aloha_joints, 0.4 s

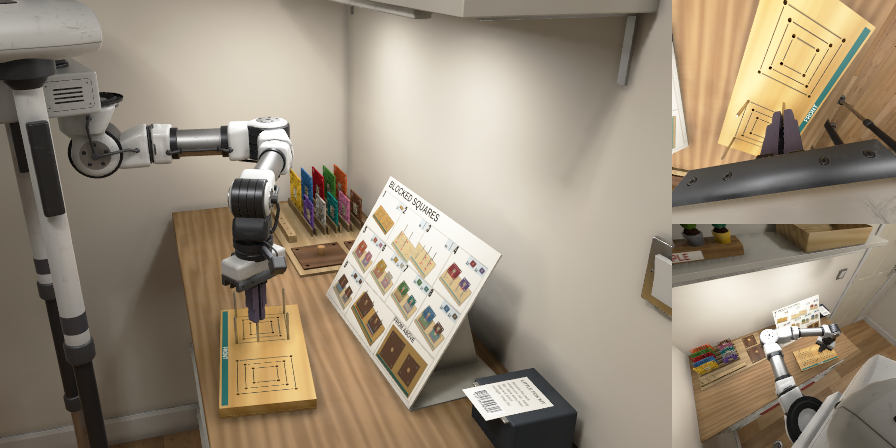R joints 17 90 91 110 90 90 -53, 386 -443 103, 0 1 -100, -96 -28 0, 3. Torso joints 648. Base. Camera -34 -1385 702, 49 78 -38, 85 -53 0
[0.290, 1.576, 1.580, 1.928, 1.562, 1.566, -0.927, 0.03, 0.648, 0.000, 0.000, 0.000]

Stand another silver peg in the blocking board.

[0.557, 1.570, 1.593, 1.700, 1.572, 1.549, -0.965, 0.00, 0.648, 0.000, 0.000, 0.000]
